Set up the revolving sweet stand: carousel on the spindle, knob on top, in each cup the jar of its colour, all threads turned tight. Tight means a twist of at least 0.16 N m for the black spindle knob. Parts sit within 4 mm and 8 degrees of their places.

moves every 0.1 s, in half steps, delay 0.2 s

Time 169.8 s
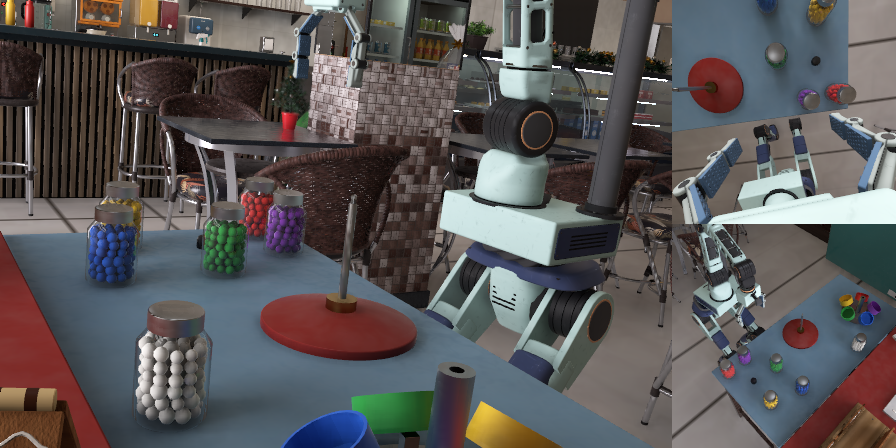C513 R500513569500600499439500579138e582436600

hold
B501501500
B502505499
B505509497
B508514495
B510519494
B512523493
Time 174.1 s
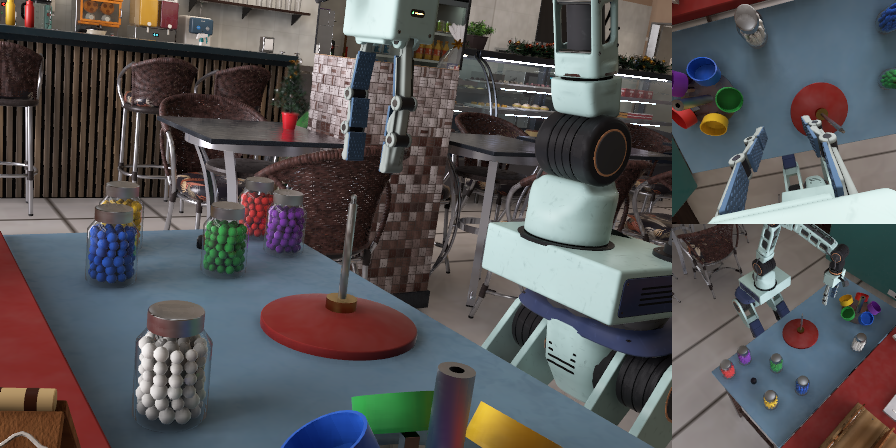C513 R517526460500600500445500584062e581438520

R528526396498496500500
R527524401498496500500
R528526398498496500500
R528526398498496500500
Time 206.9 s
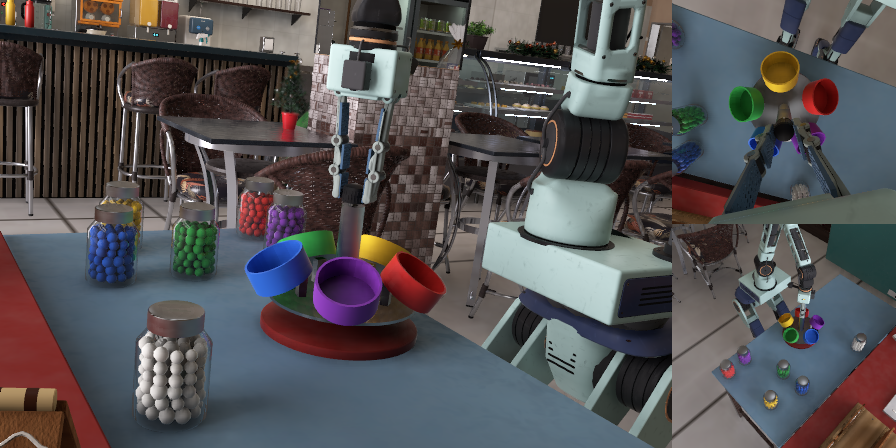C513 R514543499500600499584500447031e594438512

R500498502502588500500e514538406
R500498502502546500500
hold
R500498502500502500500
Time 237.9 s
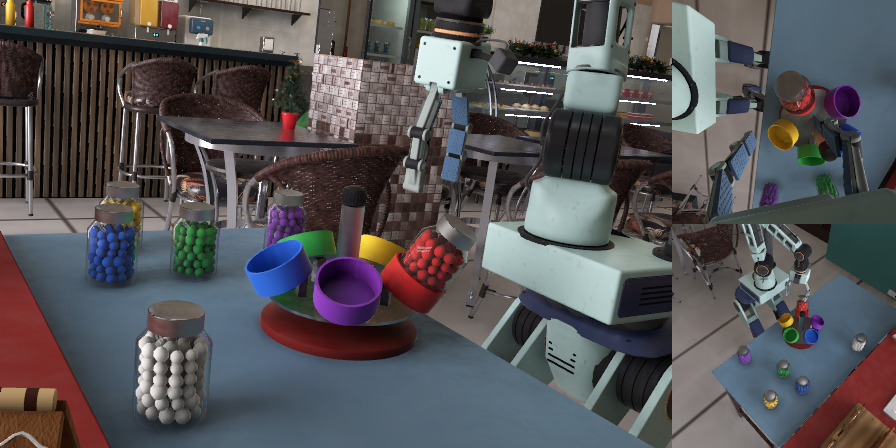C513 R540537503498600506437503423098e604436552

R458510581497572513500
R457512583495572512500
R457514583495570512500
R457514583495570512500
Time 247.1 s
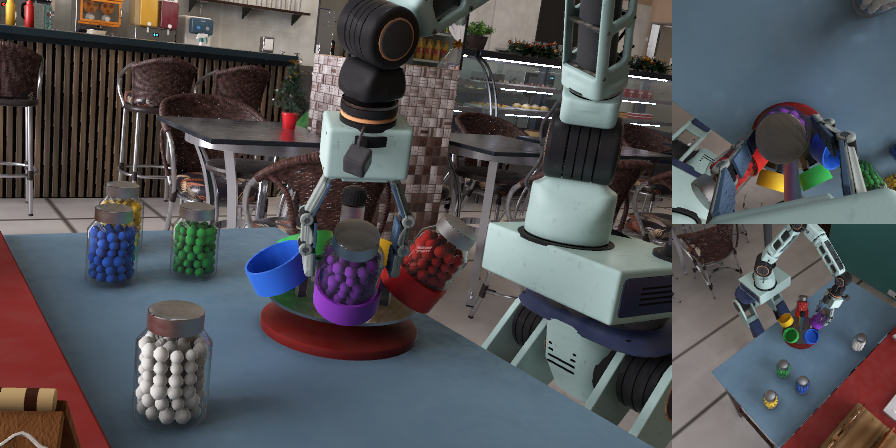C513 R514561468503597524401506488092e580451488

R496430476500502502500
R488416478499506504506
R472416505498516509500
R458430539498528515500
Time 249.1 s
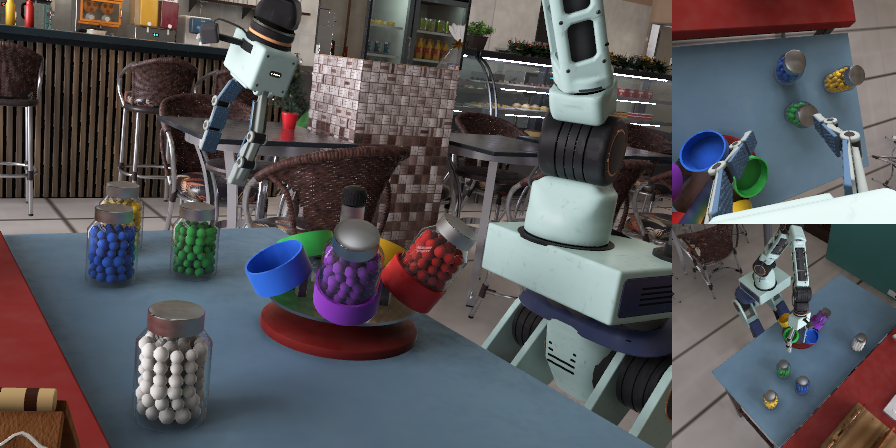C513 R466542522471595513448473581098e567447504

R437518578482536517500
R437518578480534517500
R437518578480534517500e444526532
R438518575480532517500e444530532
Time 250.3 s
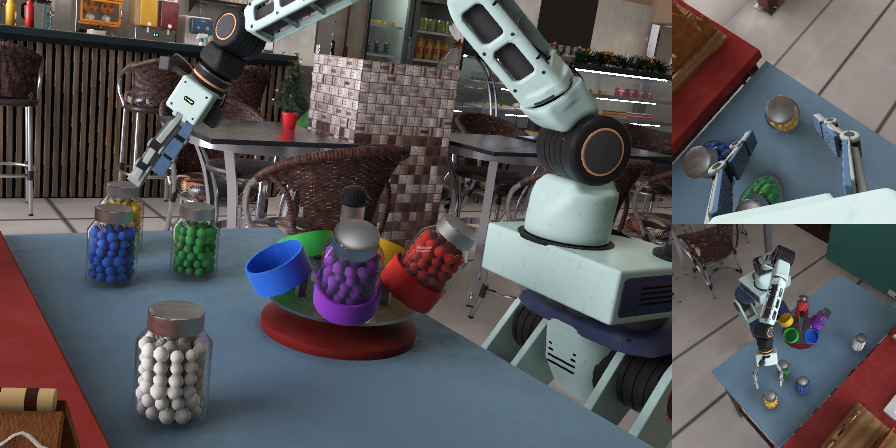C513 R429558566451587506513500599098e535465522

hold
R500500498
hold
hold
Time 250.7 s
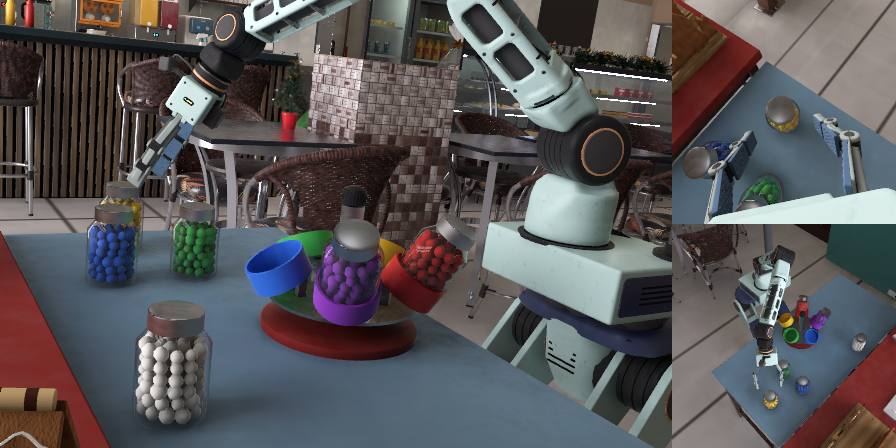C513 R429558565450587506513500599098e535465522

R492514500
R482528502
R470548503
R464558505
R464562505
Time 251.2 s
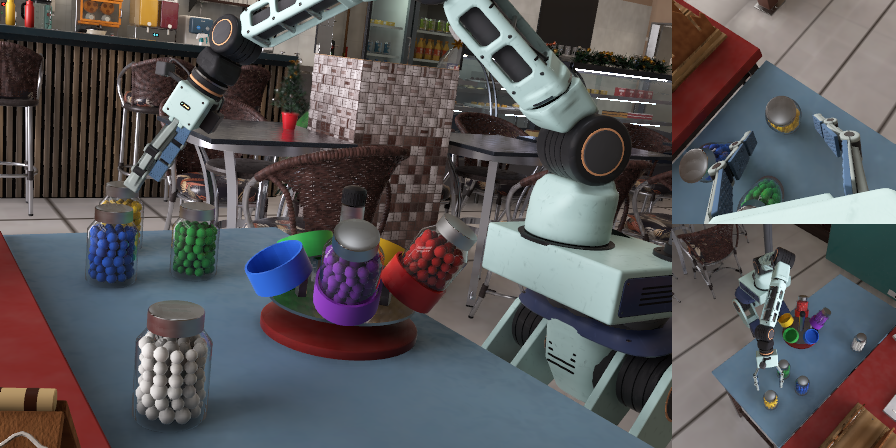C513 R427561565451587506513500599098e533467522

R468558504
R478542501499500502500
R486526501499500502460
R492510502500500502460
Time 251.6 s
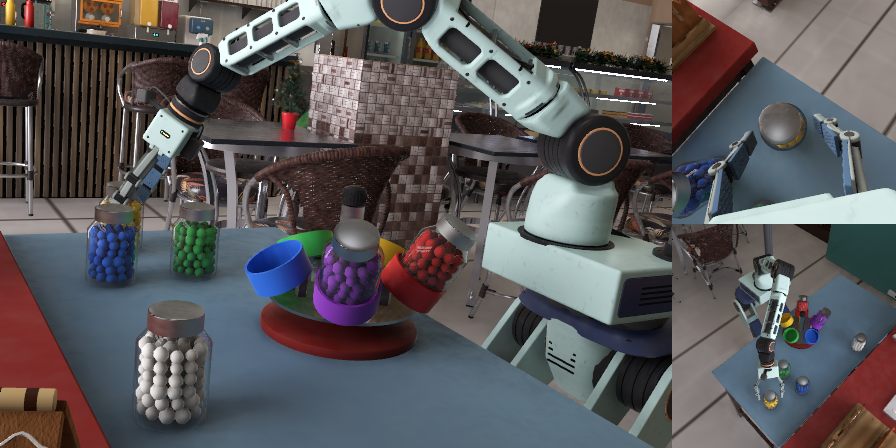C513 R420574566451587506513500599098e525477525

R496504501500500500460
R500500500500500500460
R502500500500500500460
R502500500500500500490
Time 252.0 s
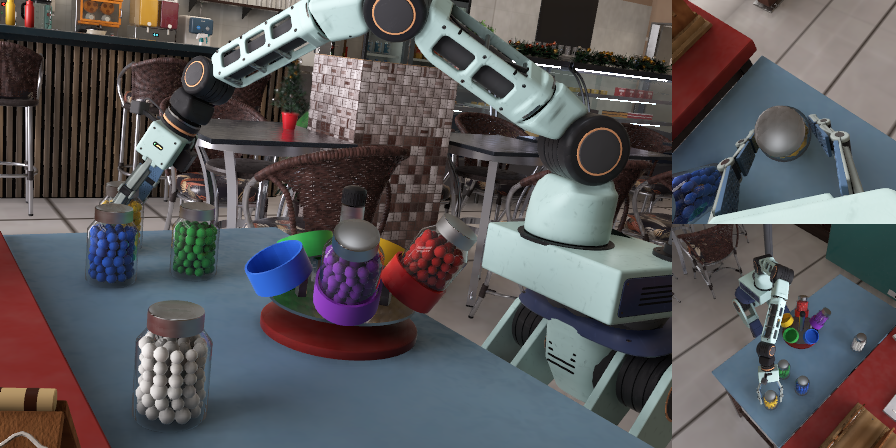C513 R417578567450586506513501599076e523480526

R500500500500500500490
R500500500500500500490
hold
hold
R502478500
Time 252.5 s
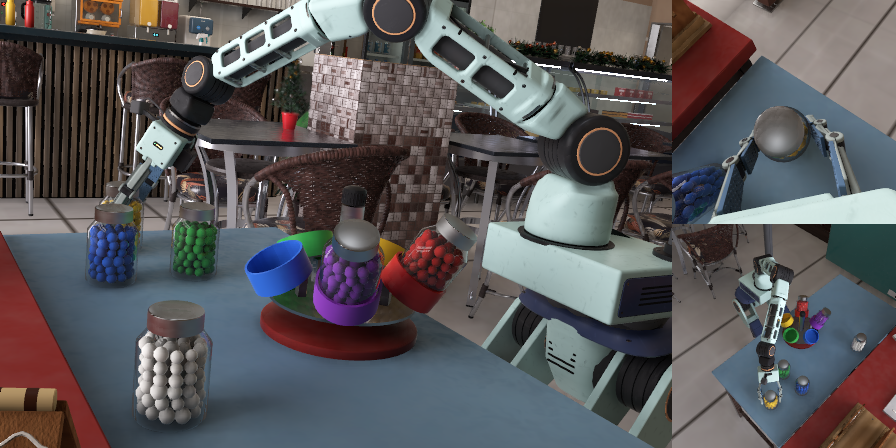C513 R417578567450586506513501599074e523480526

R503450497498502500500
R512418489494510500500e523470476
R527406475488520495500e531462466
R542412461482530492500e537456460
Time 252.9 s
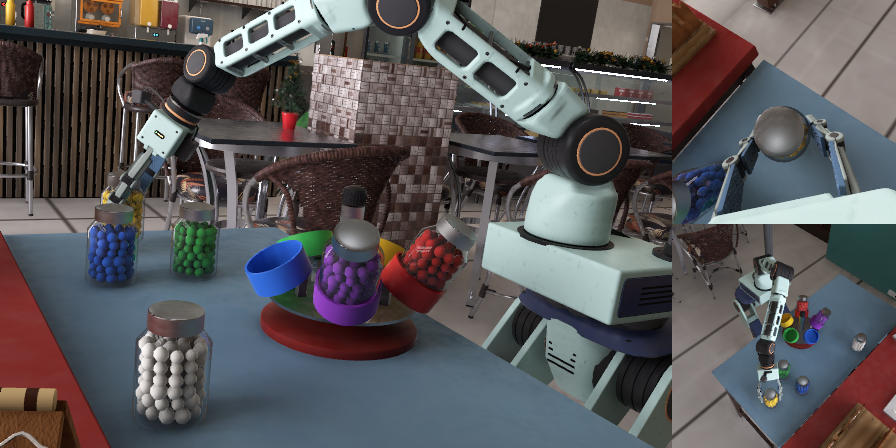C513 R418571566450587506514502599074e525478526

R554422453477540491500
R561434448474544488500
R561438448476544487500
R564444451476546487500
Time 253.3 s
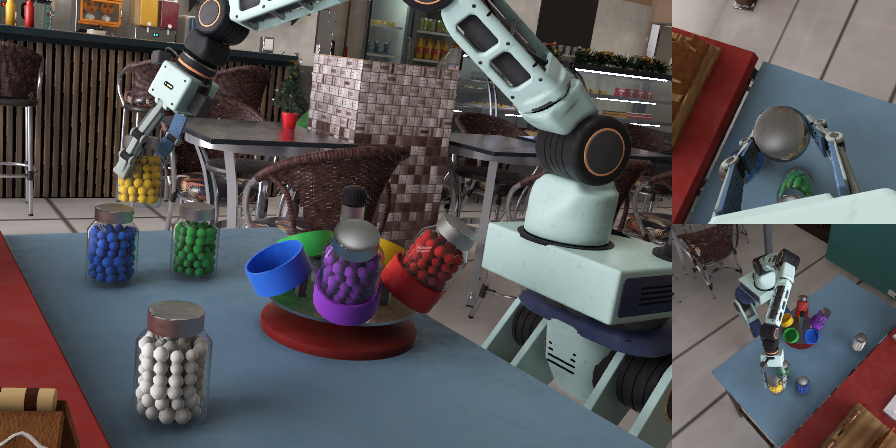C513 R428553557457590504539515591074e533469517

R569450454478546487500
R574458457478548485500
R577464460480548484500
R581472468482548484500
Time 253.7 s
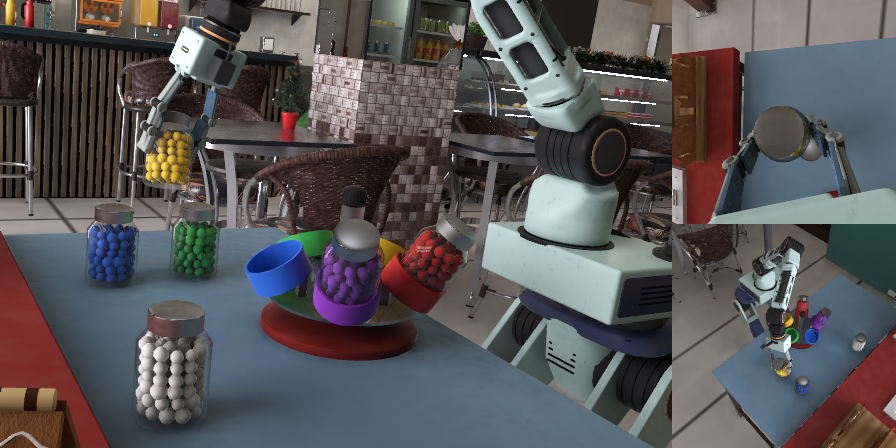C513 R443542547466594501568524569074e543461510

R585478470482548486500e547478474
R589486476484550485500e548478476
R592492479485550483500e549478480
R595500484487548483500
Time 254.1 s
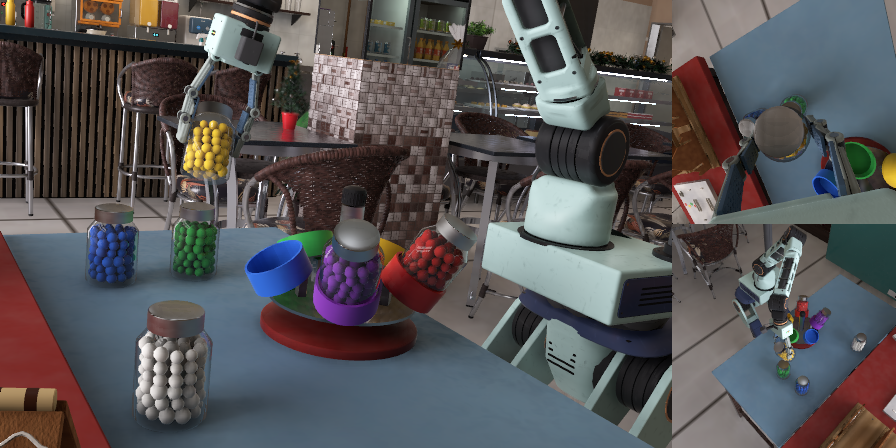C513 R458537540475597497588524541074e553455504

R598506490487548483500
R603508491489550482500
R603510491489550482500
R603510491491550482500e545490481
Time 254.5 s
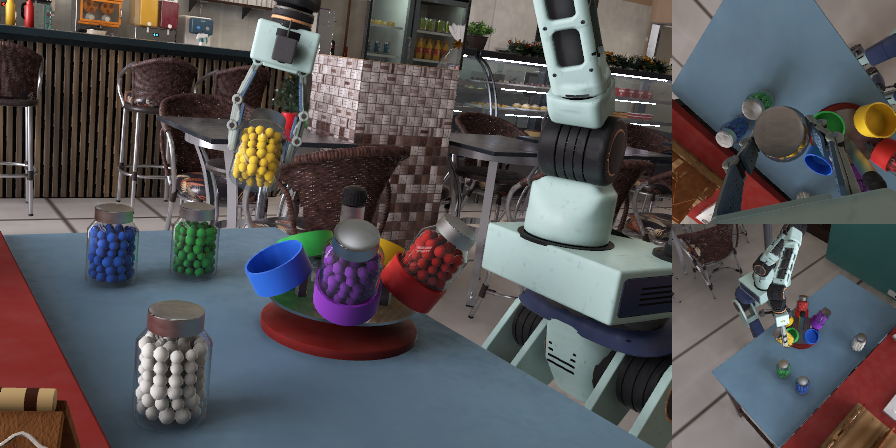C513 R481538536486599494599514499074e565450501

R601510491493550479500
R603512491495550479500
R603510493497550480500
R601510493497550480500
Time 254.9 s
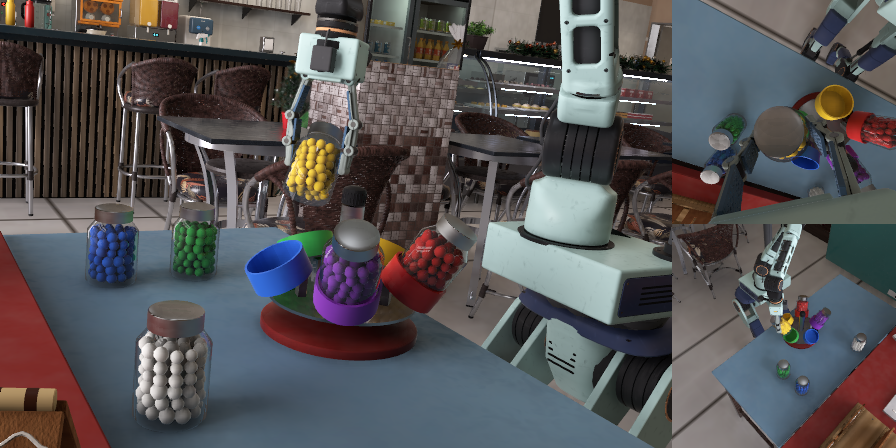C513 R503541534497599490592499462074e576447497

R598510490499548480500
R600514489500548477500
R592516487501544479500
R560528485500532485500
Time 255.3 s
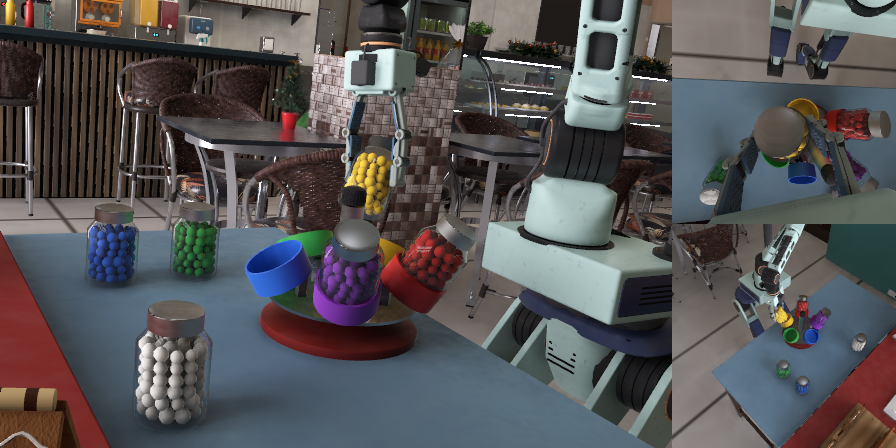C513 R523543533506599488574487434074e585448489

R527534483500518492500
R506522490
R500506498500502498500
hold
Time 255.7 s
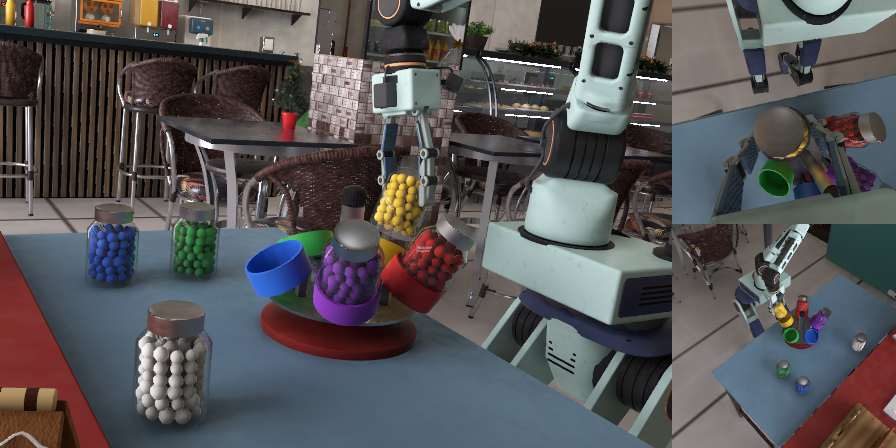C513 R536549529514598485554480418074e587453481

hold
hold
R497508495
R493518489
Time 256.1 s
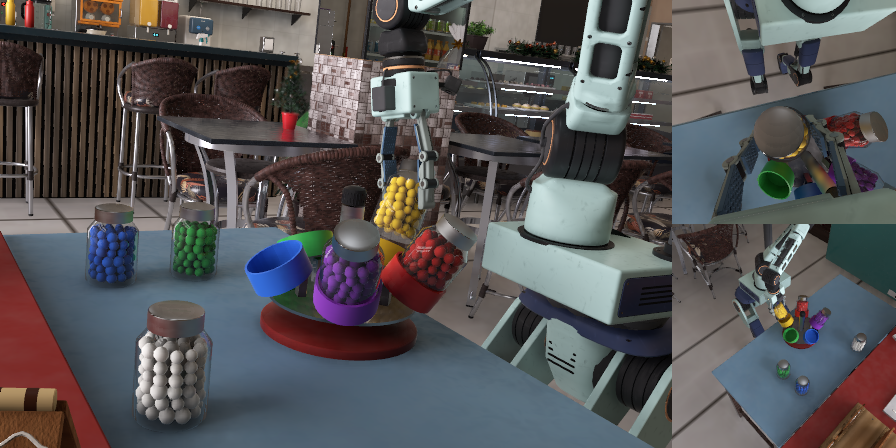C513 R536550529514598485553480418074e586453481

R491526488
R488528486
R488530484
R490528486
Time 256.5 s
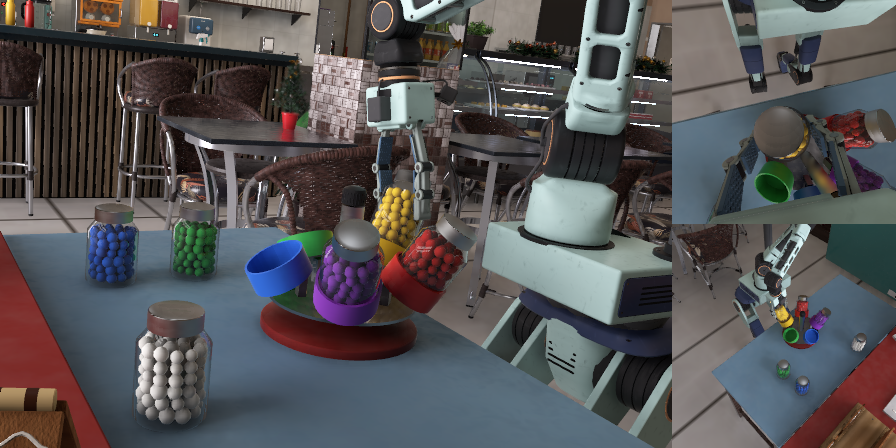C513 R534555526515598485553480418074e585454481

R493522489
R494514493
hold
hold
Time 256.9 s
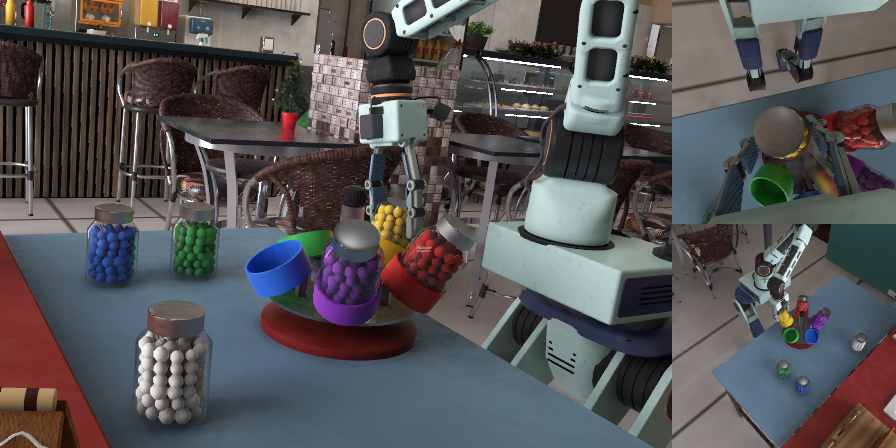C513 R532561524514598485553480418074e581456480

hold
R500500498500500500518
hold
R500500500
hold
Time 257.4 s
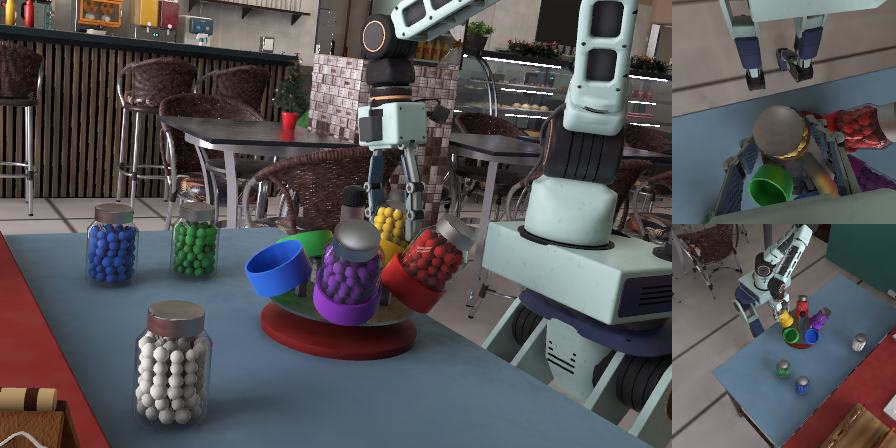C513 R532561523514598485553480418075e581456480

hold
hold
R501478506
R503452514
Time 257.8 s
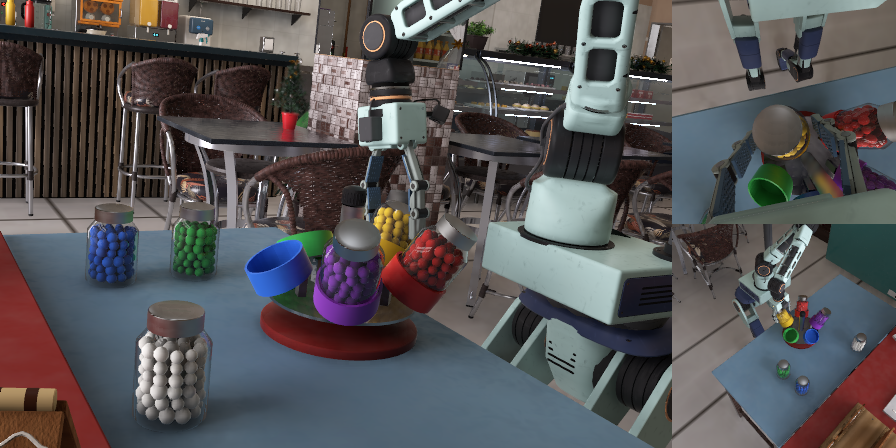C513 R532561523514598485553480418092e581456480

R499428521499494502500
R487416522499486504506
R458430515499466513500
R429454503499446521500
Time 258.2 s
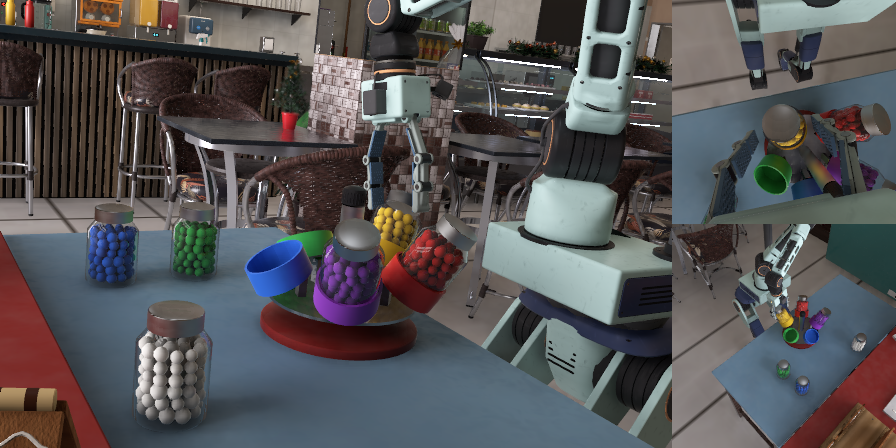C513 R532552526513598485555480419092e585454482

R413474497502436524500
R410488494504432526500
R407496490507430527500
R407502492509432527500
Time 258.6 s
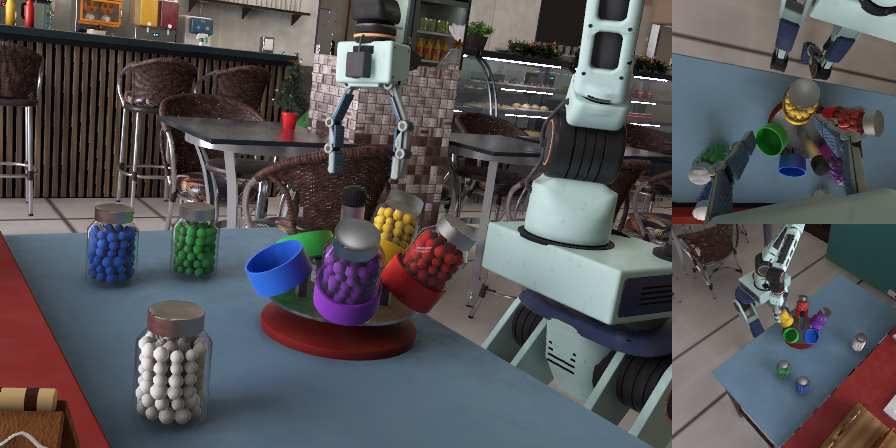C513 R516540527503599489586492450098e587448489

R405506491511432526500
R407508490512432524500
R407512490516430525500
R407516492518432524500
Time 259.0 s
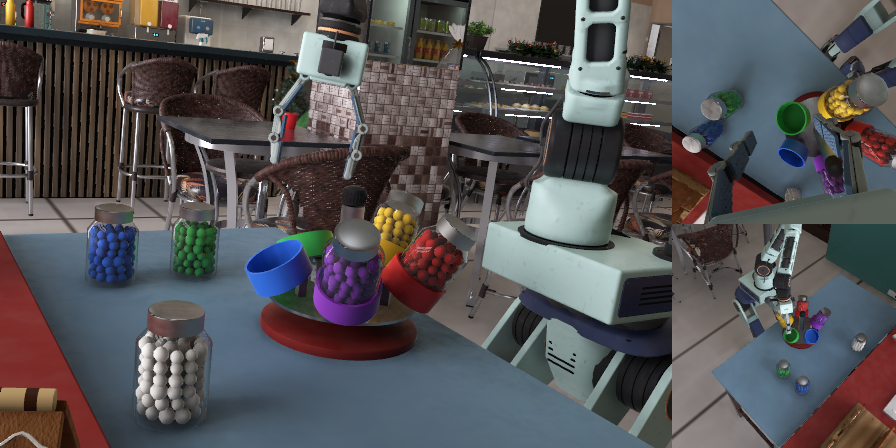C513 R496541525488599494599511499098e583445497

R407520492520432522500e459514500
R407522492522434521500
R407524490526432522500
R409522492528434522500
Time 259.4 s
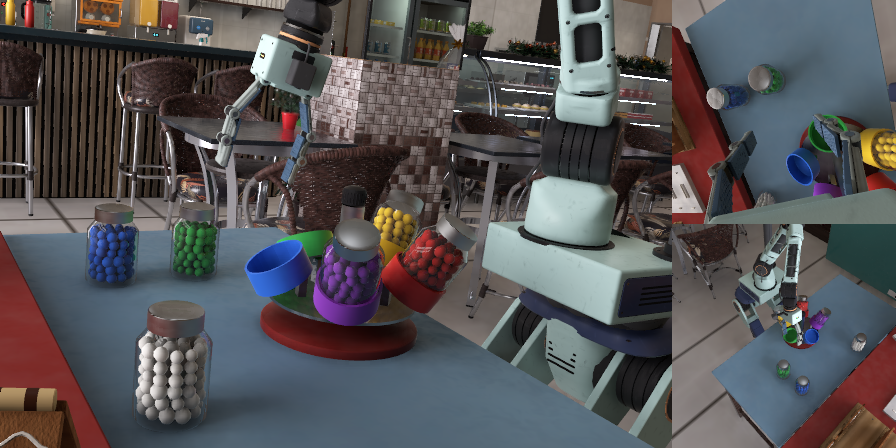C513 R478543524476597498587522545098e574446499

R407522492532436519500
R409524492533438518500
R409532492533440516500
R416538494530450513500
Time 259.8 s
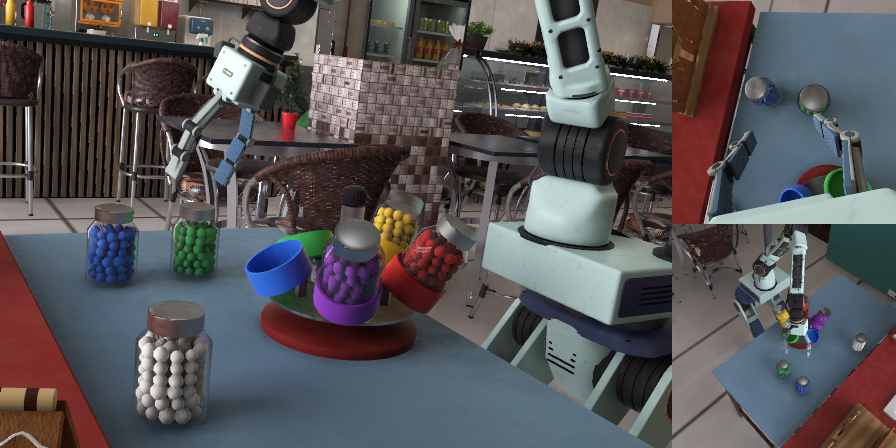C513 R458548522462592503550518585098e564451500

R436542500519468510500
R461538501508484506500e465526499
R482524502e483516496
Re496506499
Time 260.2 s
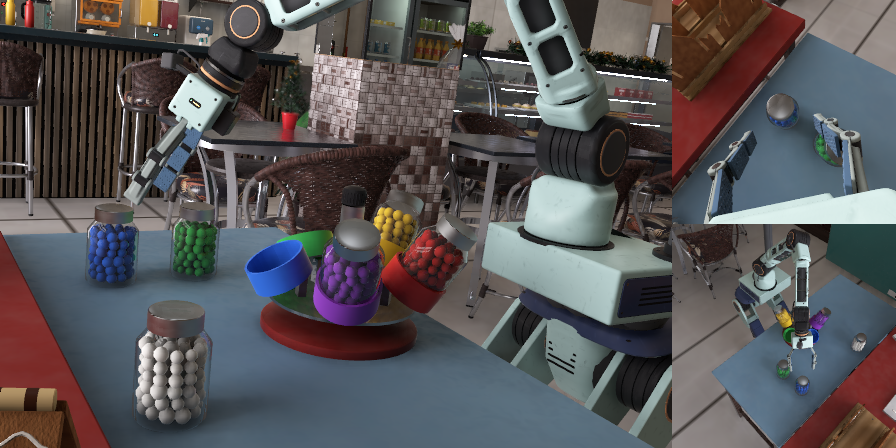C513 R439556521451587506514501599098e552458500

hold
hold
hold
R493514504
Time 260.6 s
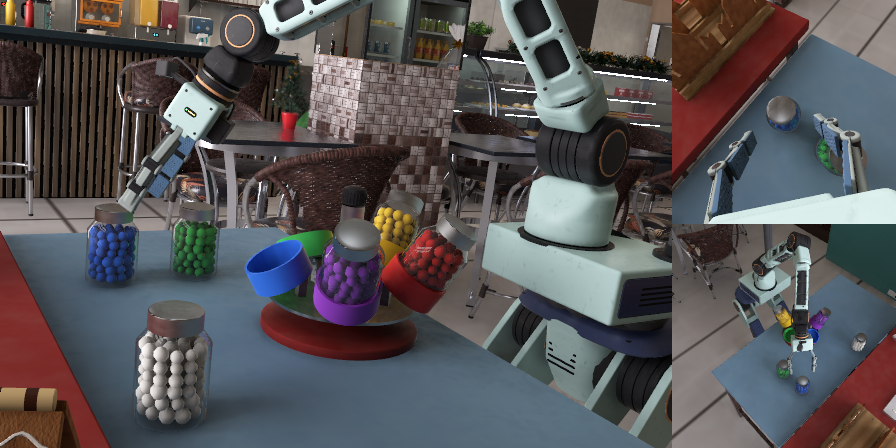C513 R438558521450587506513501599098e550460499

R483530506500502500500
R473550507
R466560504
R464564505
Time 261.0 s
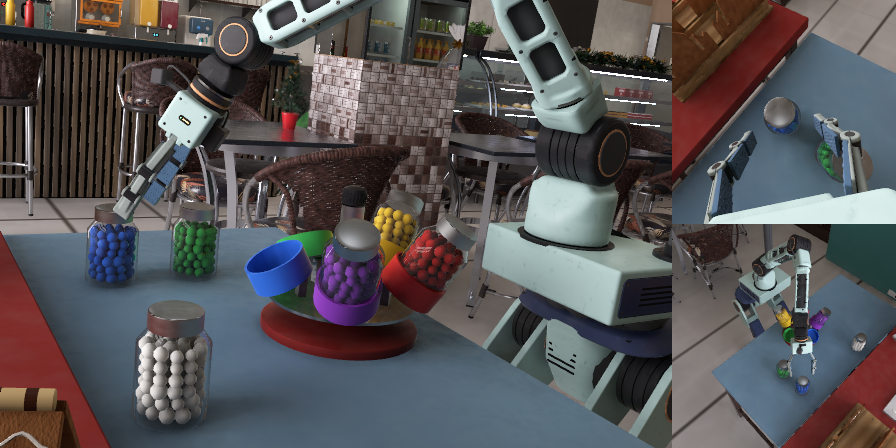C513 R435563522451587506514501599098e547462500

R468556504
R476540504
R486526501500500500460
R494512500500500502460
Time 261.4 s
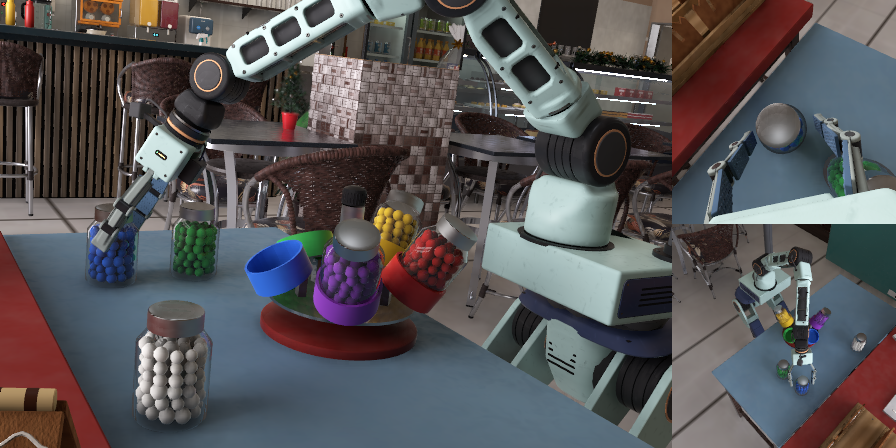C513 R428576523451587506514500599098e538471501

R498504499499500502460
R500500500498500500460
R500500502500500500460
R500500502500500500490
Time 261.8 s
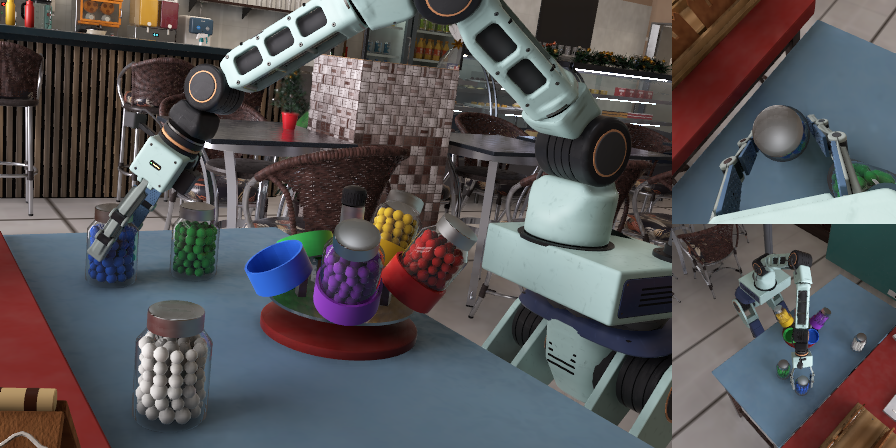C513 R426578523450586506514501599075e535473501

R500500502500500500490
R500500502500500500490
hold
hold
hold
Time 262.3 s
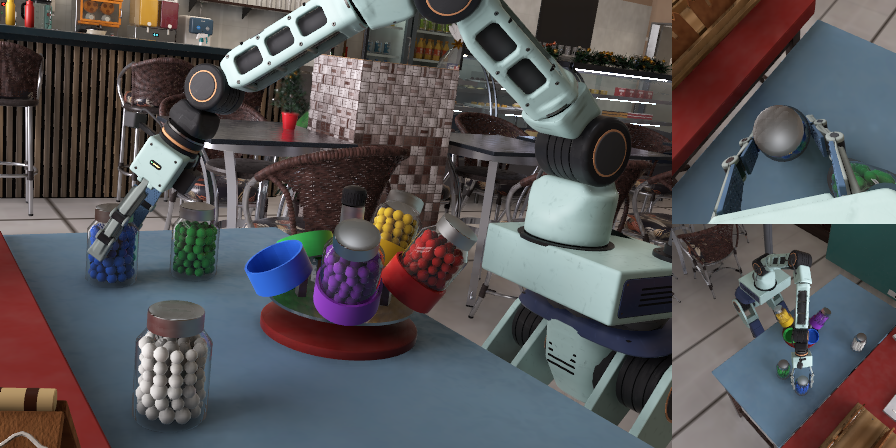C513 R427578523450586506514501599074e535473501

R500476500
R503450497501498498500
R519424485502492493500
R538418470503484487500
R552432460504478483500
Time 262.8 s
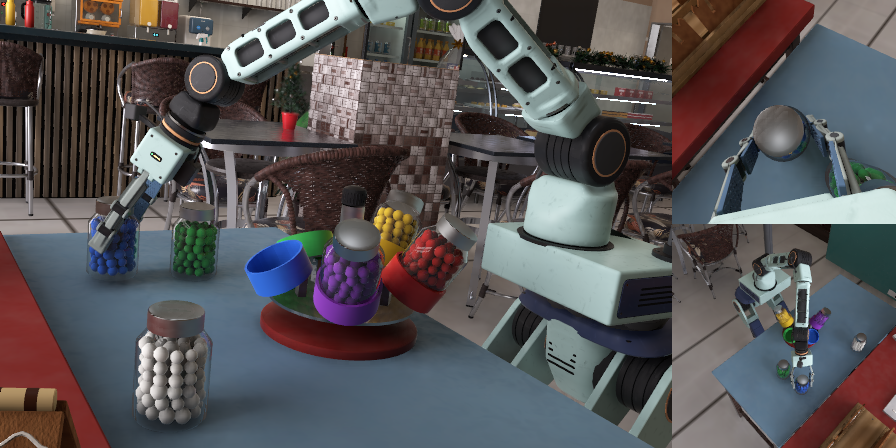C513 R427573523451587506513501599074e537471501

R561454454503474479500
R566470451502474477500
R567472448500472477500e526478496
R568472450500470477500
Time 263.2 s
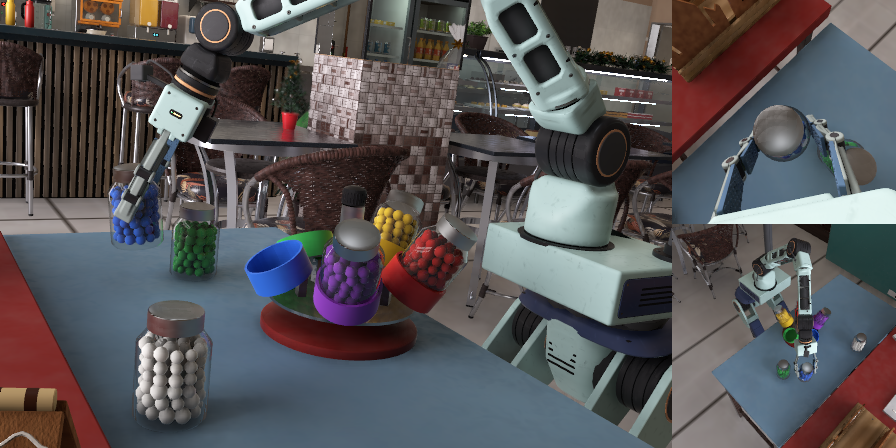C513 R437560515461592502498497600074e545463501

R566474451499470478500
R566472451497470478500
R565472449497470478500
R567474448495470479500
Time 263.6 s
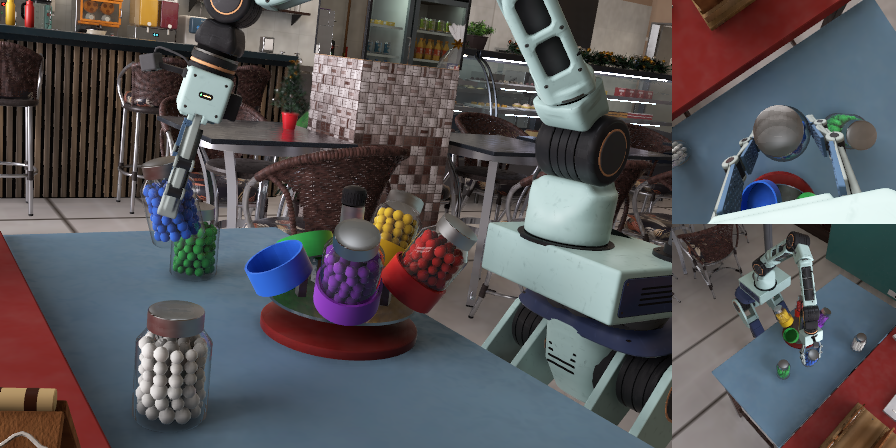C513 R452554505478597495476499597074e551458501

R567476448495470479500
R568476452493470481500
R567484454491472482500
R555502472493480487500
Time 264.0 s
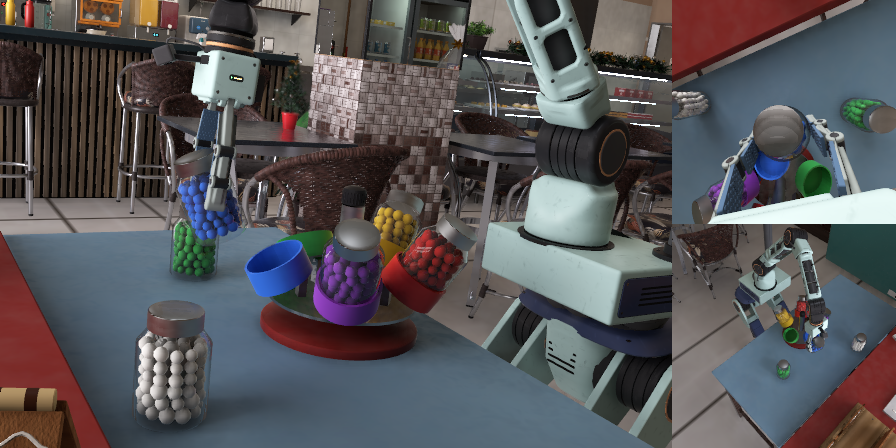C513 R465549495493599490458506591074e554455503

R540520488496490493500
R524518496499496496500
hold
hold
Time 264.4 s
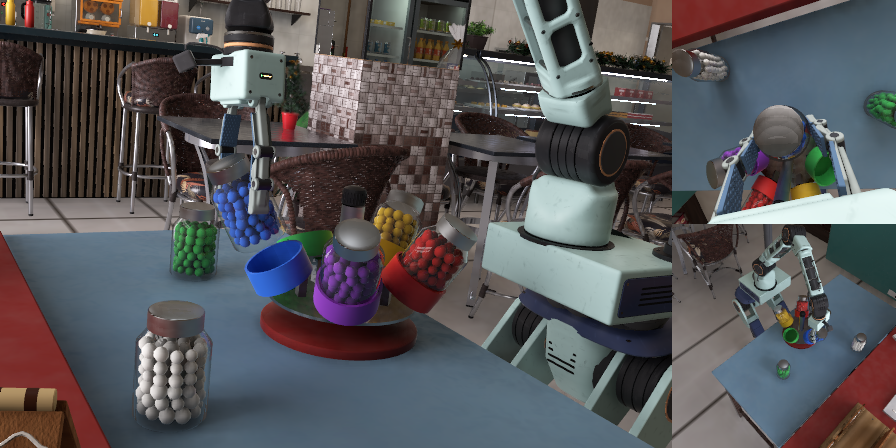C513 R478549487506599485444516581074e557452504

hold
hold
R504506501498500500500
R511514501
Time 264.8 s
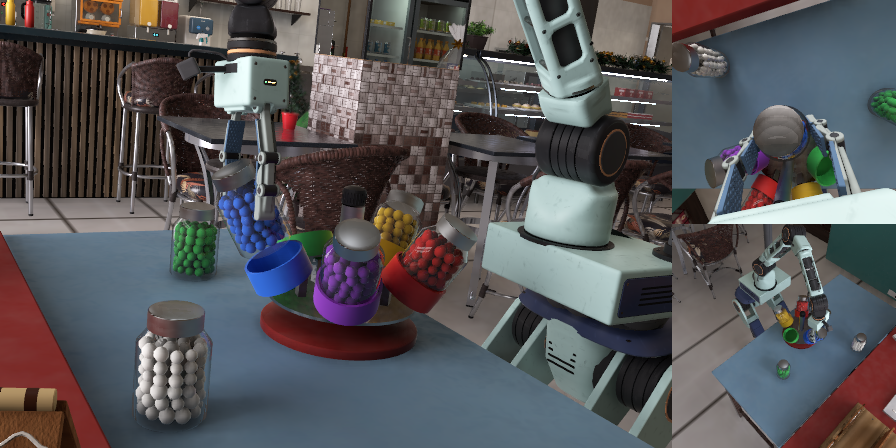C513 R479550487507599485443516581074e557452504

R516522504498500500500
R518528506
R518530508e507498494
R516526506
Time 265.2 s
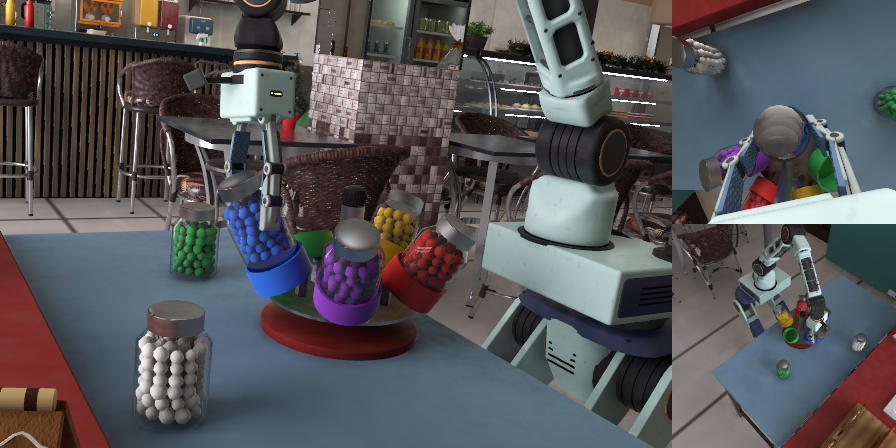C513 R481554488506598484443517581074e558452504

R513520503
R511514503
hold
hold
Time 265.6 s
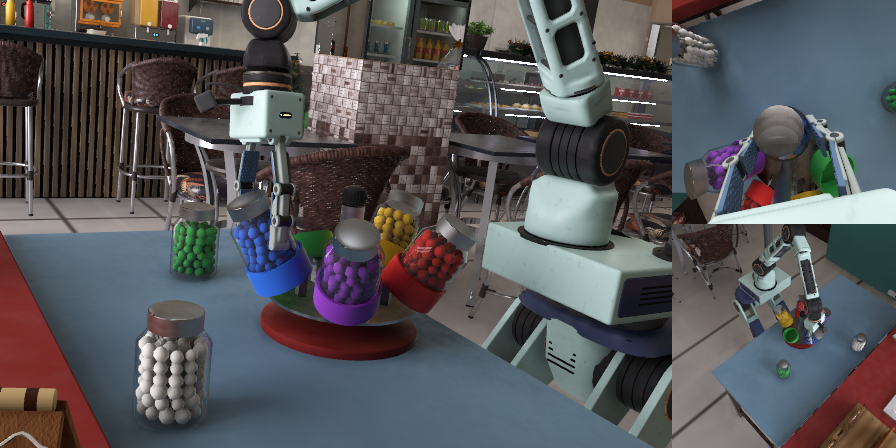C513 R485560489506598484443517581074e559452504

R500498500
hold
R500500500500500500518
hold
hold
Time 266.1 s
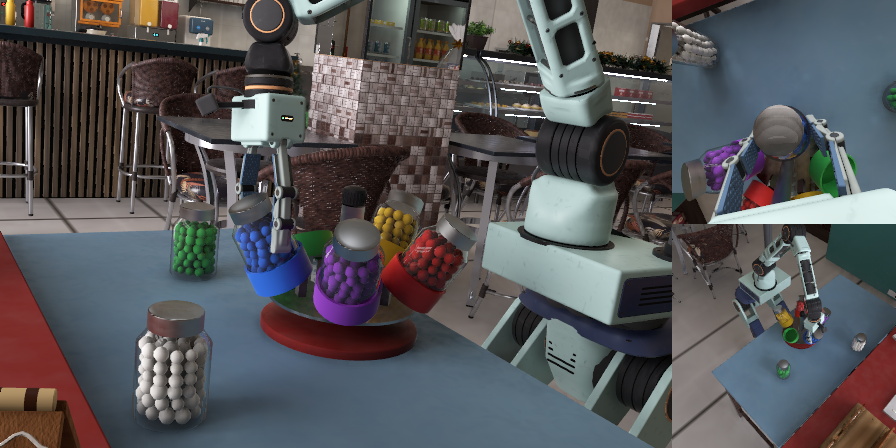C513 R485561489506598484443517581074e559452504

hold
hold
hold
R494480501
R488454501
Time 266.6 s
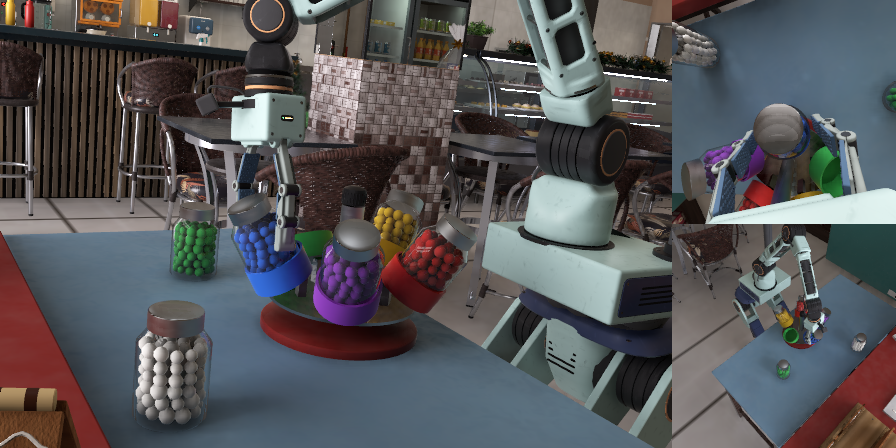C513 R485561489506598484443517581092e559452504

R478428503500502502500
R470416512501504504506
R467430541503512505500
R466456570504520509500
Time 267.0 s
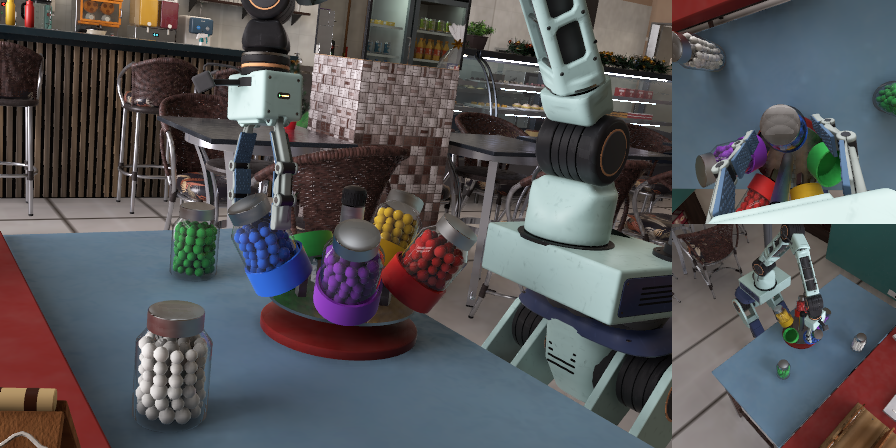C513 R482552489505599484444516581092e560450505

R467480589505524511500
R467498597505526513500
R467512597506526515500e499496513
R468518597504526516500e497500511
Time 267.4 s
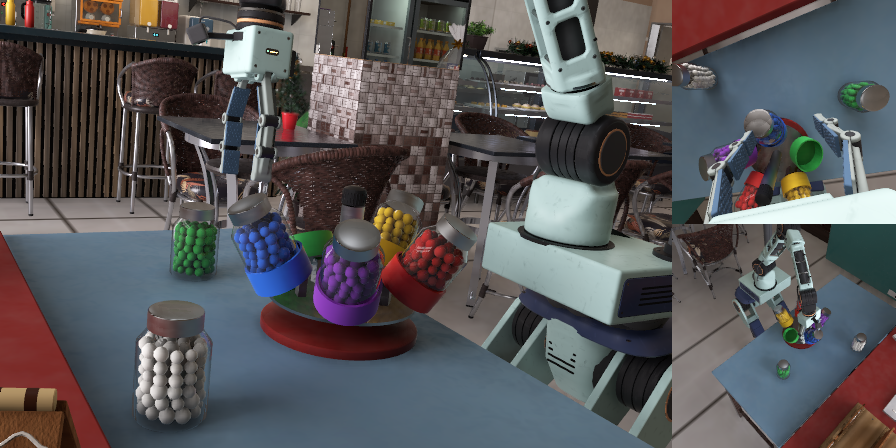C513 R475541503497599487454511588098e562448510

R469522598504526516500
R468524597504524516500
R467532589501524514500
R468542578501522512500
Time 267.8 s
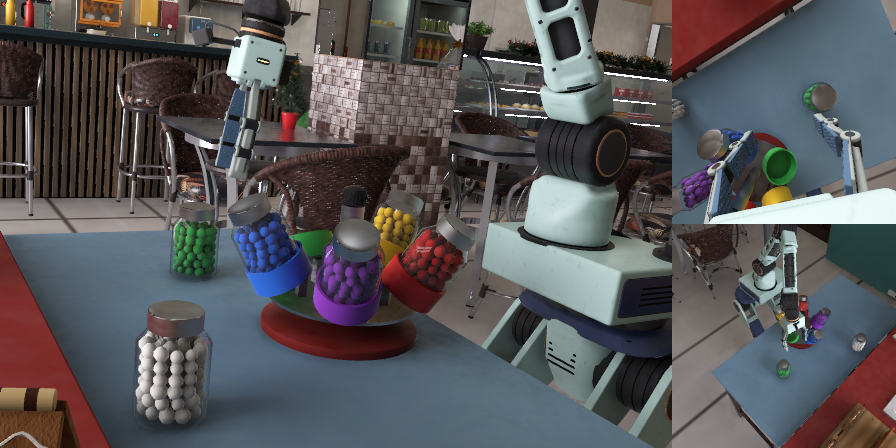C513 R469543522486599491469505595098e561448513

R475546549502514510500
R484542520
R493526504
hold
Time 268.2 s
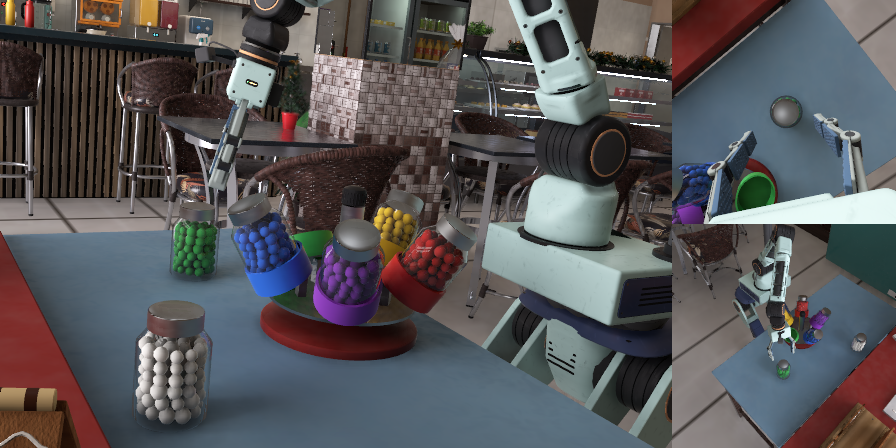C513 R462551541475597495486502599098e555450517

hold
hold
hold
R493514498500502500500
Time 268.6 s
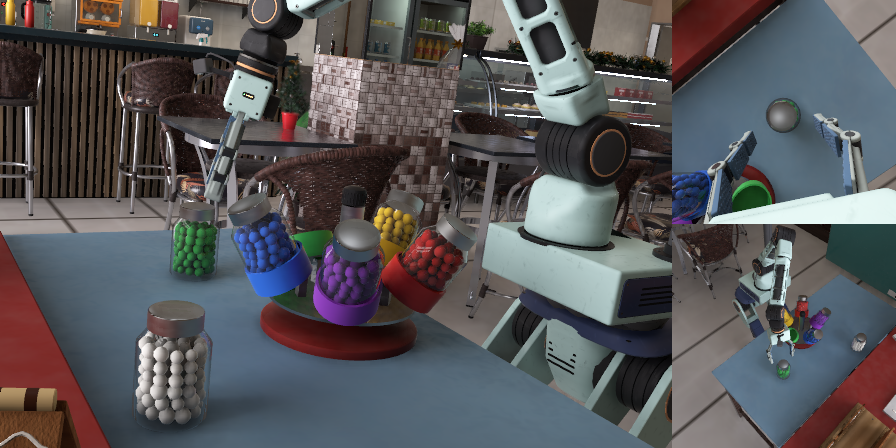C513 R461556542474596496487501599098e553451517

R489532497
R484554496
R481566497e461530491
R481568499e461534491
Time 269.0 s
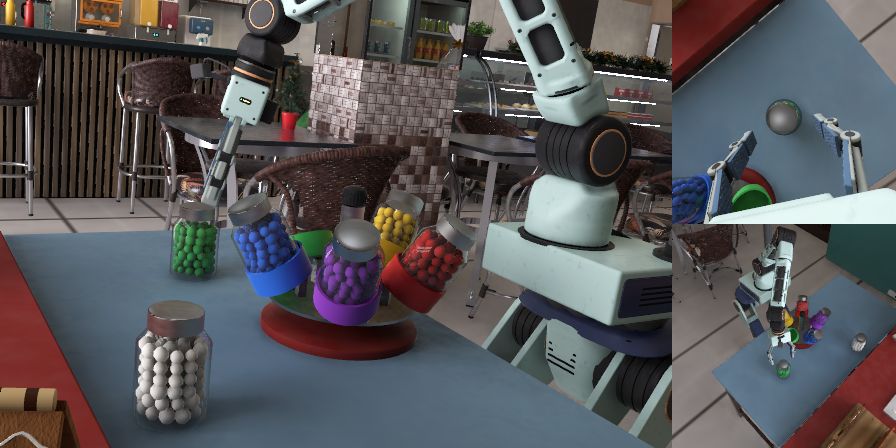C513 R459559541474597496488500599098e551453516

R483564498
R489548499500500502500
R494528500500500502460
R498512499500500500460
